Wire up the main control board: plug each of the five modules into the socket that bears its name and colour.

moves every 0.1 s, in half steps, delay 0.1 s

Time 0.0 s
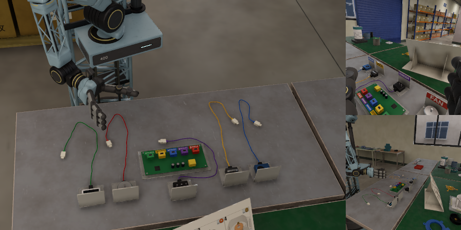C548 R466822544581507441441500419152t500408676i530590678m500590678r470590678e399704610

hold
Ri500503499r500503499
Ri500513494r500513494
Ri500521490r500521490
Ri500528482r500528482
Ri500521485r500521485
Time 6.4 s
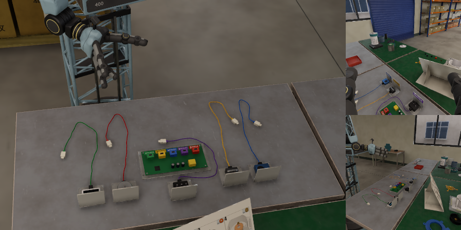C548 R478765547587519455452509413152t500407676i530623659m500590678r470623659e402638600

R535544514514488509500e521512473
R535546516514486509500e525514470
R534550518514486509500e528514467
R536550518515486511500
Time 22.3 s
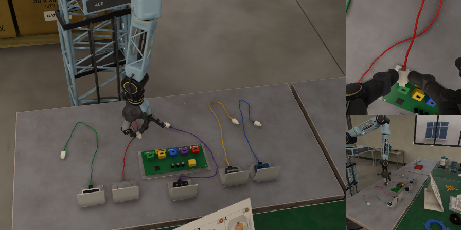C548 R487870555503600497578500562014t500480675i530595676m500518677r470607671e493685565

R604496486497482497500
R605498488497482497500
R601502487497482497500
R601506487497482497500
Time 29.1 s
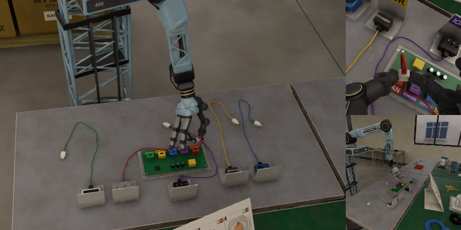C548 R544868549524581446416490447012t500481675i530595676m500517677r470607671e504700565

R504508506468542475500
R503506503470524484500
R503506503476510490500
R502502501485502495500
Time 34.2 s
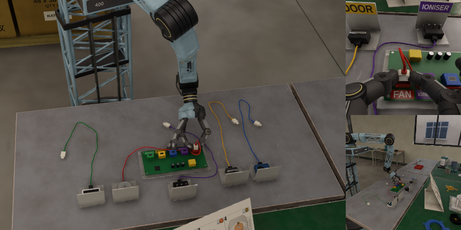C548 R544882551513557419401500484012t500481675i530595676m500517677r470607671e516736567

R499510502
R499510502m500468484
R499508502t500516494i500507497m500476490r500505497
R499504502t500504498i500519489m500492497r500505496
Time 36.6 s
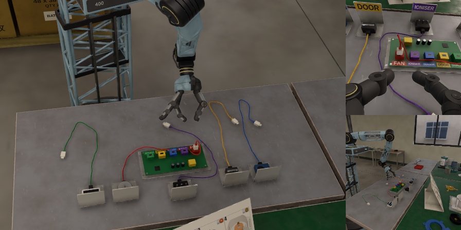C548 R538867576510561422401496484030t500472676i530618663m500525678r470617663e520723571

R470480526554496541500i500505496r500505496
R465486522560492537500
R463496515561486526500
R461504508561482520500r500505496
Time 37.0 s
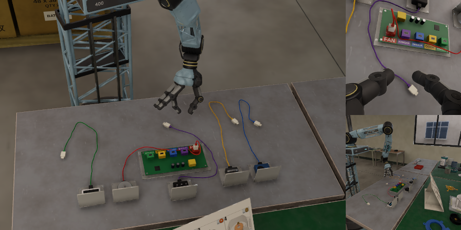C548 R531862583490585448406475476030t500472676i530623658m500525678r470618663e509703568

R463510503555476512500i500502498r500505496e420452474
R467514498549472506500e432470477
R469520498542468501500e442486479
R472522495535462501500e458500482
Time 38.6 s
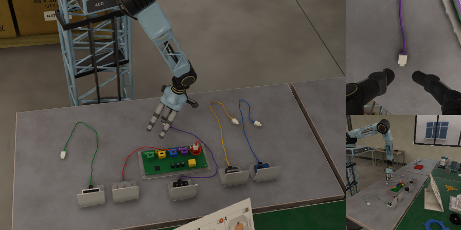C548 R515875585482598509455500411030t500472676i530622659m500525678r470625657e483703554

R500506500499502497500
R500516500497502495500
R500528500493502489500
R499534502490502484500
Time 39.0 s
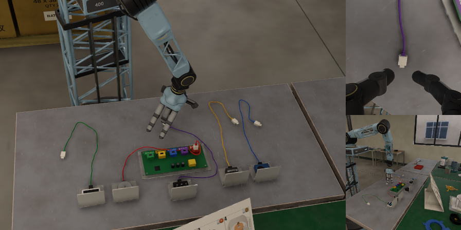C548 R515877585483598509454500411030t500472676i530622659m500525678r470625657e484704554

R499538504491502482500
R497542503492504485500
R496540501494504487500
R497534501494502492500e471546480
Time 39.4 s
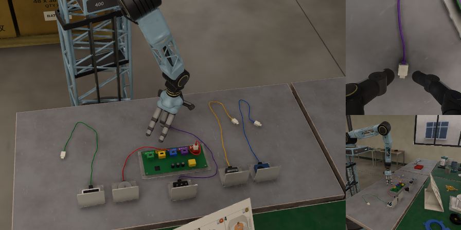C548 R516885586494600503452500412030t500472676i530622659m500525678r470625657e485709553

R500526500497500495500e485532489
R502518501
R501510498
R501510498
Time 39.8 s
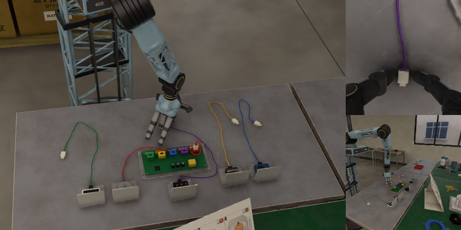C548 R516890586498600501452500413029t500473675i530622659m500526678r470625657e481716551

hold
Ri500502498
Rt500502500i500501499m500496500r500498502
R501508498t500505499i500498502m500492498r500494505
R505504497t500507498i500494505m500489497r500493506
R506502496i500491507r500493506
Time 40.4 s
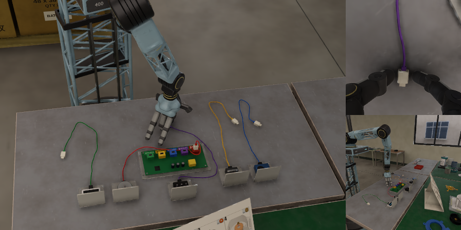C548 R516890586499600502452501413028t500473675i530621660m500524677r470623658e480716551

R504500495t500507498i500491507m500493498r500492506
Ri500493505r500492506
Rt500505499i500494504m500495499r500492506
Rr500492505
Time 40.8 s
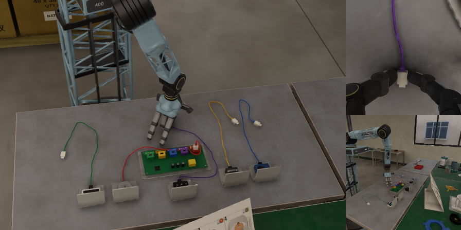C548 R516890585498600501451500413015t500478674i530612668m500517675r470614666e481716551

Ri500496502m500494499r500493505
Ri500496502r500496502
R500498500t500505499i500495503m500493498r500497502
Ri500494503r500501499
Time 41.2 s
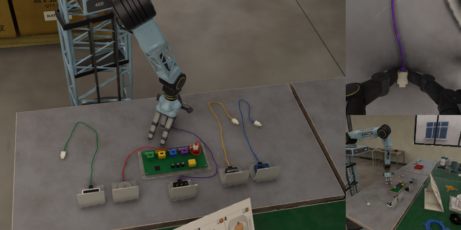C548 R516890585498600501451500413015t500478674i530606671m500517676r470607671e482716551

R500496500
R500490500m500492497
R501484498i500496502
R501478496500496500500i500496502
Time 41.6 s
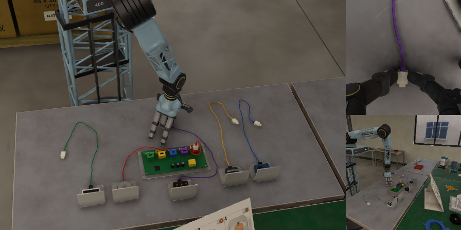C548 R516889585498600501451500413015t500479675i530600674m500517676r470603674e482715551

R502474494500490500500
R505470491498480499500
R506468487493464496500
R505470485490448492500
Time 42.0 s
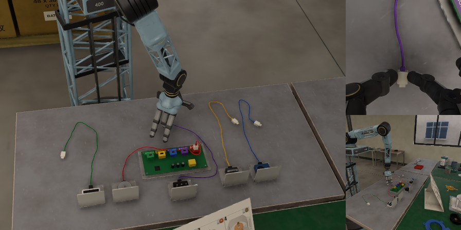C548 R517885584498600501456500410015t500478675i530597676m500517676r470603674e484708553

R504474482486436491500e483480501
R504476480480430489500e469486492
R507480479477430488500
R508482475475430487500
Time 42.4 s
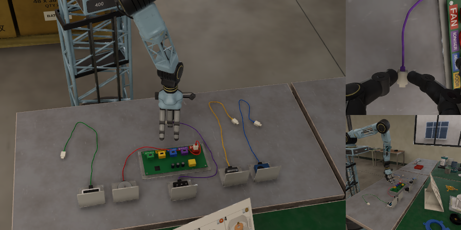C548 R518879581505600493493494400015t500478675i530596676m500516676r470603674e481703554

R508486475474430489500
R507486473471430492500
R507490473468432496500
R509492472469434498500e506502502
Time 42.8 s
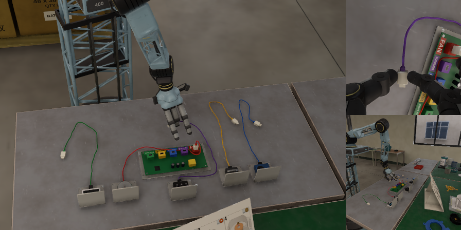C548 R520875575521596480546472416015t500478675i530596676m500516676r470603673e477702553

R511494472470434503500e515500505
R510494470468434506500e532494513
R512494470470434509500e546486519
R513496468472436514500e556482527
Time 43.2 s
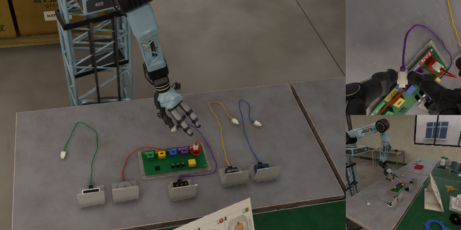C548 R523873569532590472578458454015t500478675i530596676m500516676r470603673e481701554

R513496466475436517500e563478533
R513498466476436522500e566476537
R513496466479436525500e572474545
R513498468483436526500
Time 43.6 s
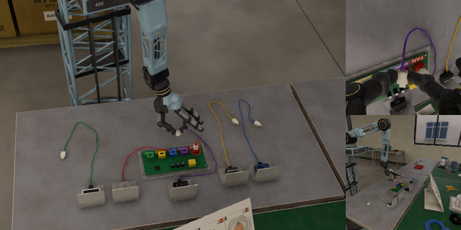C548 R526872562536589471593464503015t500478675i530596676m500516676r470603673e493697560

R516498465486434529500
R514500465490434530500
R516502465492432531500
R514504465496436530500
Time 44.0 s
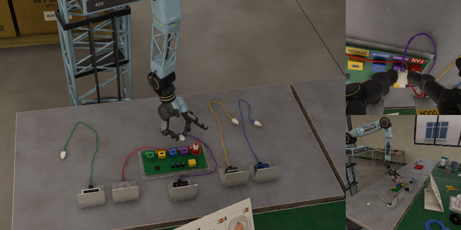C548 R529873555530593477585484550015t500478675i530596676m500516676r470603673e505693569

R513504466501444528500
R513504468506458525500
R511506474508474521500
R509506480509488518500
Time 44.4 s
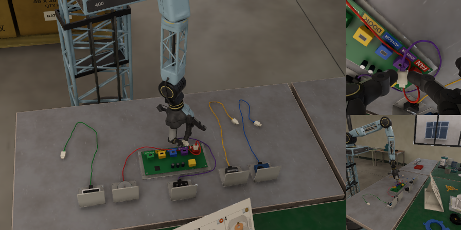C548 R531874549519597488560498580015t500478675i530596676m500516676r470603673e508692571

R508504488508496515500
R503502492507500511500
hold
R500500500
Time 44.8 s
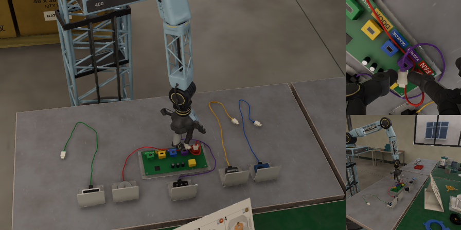C548 R533875546509599494555500584015t500478675i530596676m500516676r470603673e505693569

hold
hold
hold
R497510503499500497500
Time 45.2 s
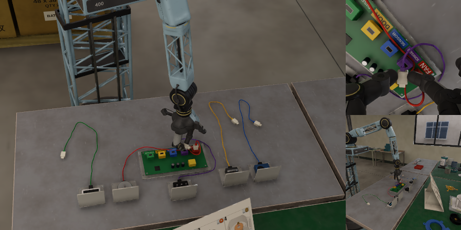C548 R533875546508599494555500583015t500478675i530596676m500516676r470603673e505694568

R493518508497500497500
R490526511496500494500
R492524510494500492500
R493522508493500489500
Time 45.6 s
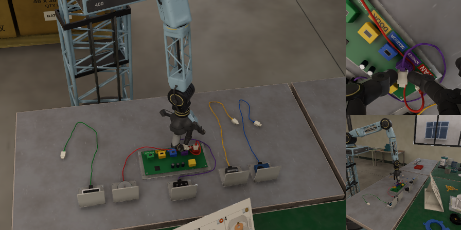C548 R532878547511599493555500584015t500478675i530596676m500516676r470603673e507696569

R494518504492500487500
R496514507487498481500
R494510504482498473500e523522508
R494508504477500467500e515534499
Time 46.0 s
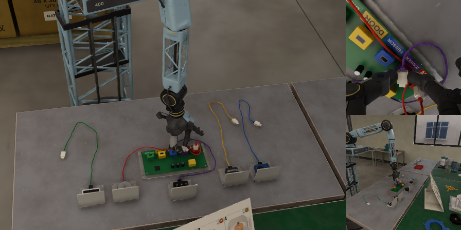C548 R531882548518598488555500583015t500478675i530596676m500516676r470603673e511700570

R493510502478500465500e508546490
R493512502477500467500e501556484
R495512503477498467500e491564476
R494512504477500467500
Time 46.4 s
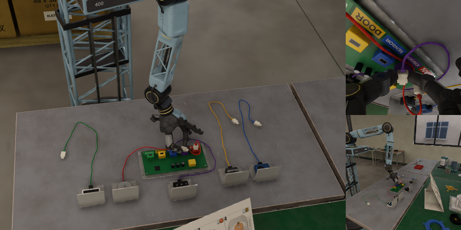C548 R530883549541587473555500584014t500479674i530596676m500516676r470603673e513707569

R494512504479500468500
R497510503486500479500
hold
hold
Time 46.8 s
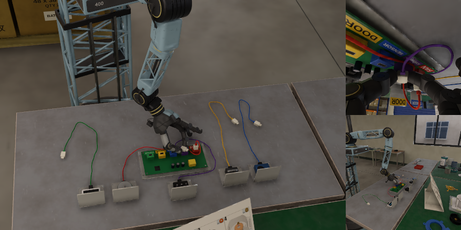C548 R530883549556573462555500583014t500479674i530596676m500516676r470603673e510719564

hold
R500504500
R500498500502500501500t500511497i500502499m500483493r500507495
R500490500506500502500t500518493i500503498m500473487
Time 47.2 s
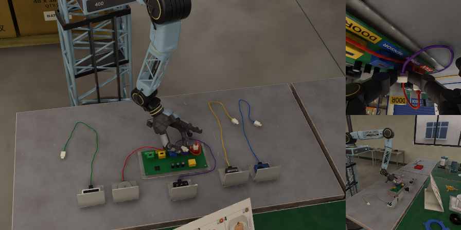C548 R530883549558572461555500583014t500479675i530596676m500516676r470603673e509720564

R501476498521502507500t500521492i500501499m500470485r500506496
R502462494535506509500i500499500m500469484
R501458492542512514500i500497501r500505497
R502462494545518517500
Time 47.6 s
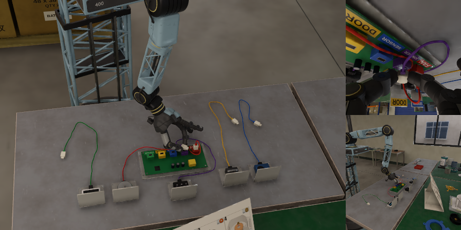C548 R530879549555578470557492582013t500480675i530597675m500516676r470604673e505710563

R504464495546520519500r500503498
R503460492546530521500
R501456490542544525500
R504458493541556524500
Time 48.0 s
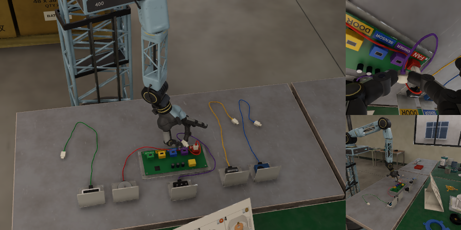C548 R530872548541590489570476567012t500480675i530595676m500516676r470607671e491694560

R508462496535568520500r500499500
R505470497529576516500
R506480500524582510500r500498501
R506492502519584506500r500495503
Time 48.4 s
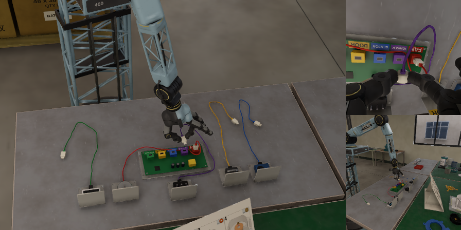C548 R531866547526597497593476529012t500480675i530595676m500516676r470607671e483686560

R503498499516584501500
R501500496513582498500
R501500498512584496500
R502500501511584493500
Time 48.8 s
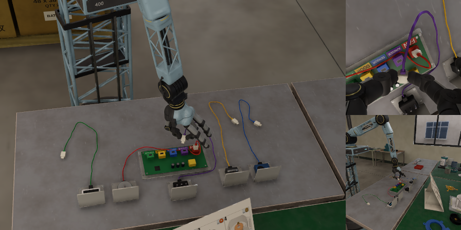C548 R531864547521598497590479461012t500480675i530595676m500516676r470602674e488685563

R502500501509584492500
R500500500508582490500
R500500500506582487500
R500502500505584485500
